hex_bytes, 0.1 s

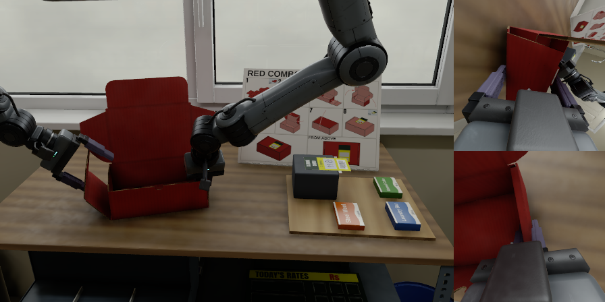R -73 536 978, -11 89 44, 97 1 23, 13. L -328 462 925, 75 64 18, 62 -77 15, 94. Base. Camera 561, -1 41 91, 100 1 0

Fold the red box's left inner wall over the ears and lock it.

800800800800800800FFA7FF85C8247707FD7FA00C800800800
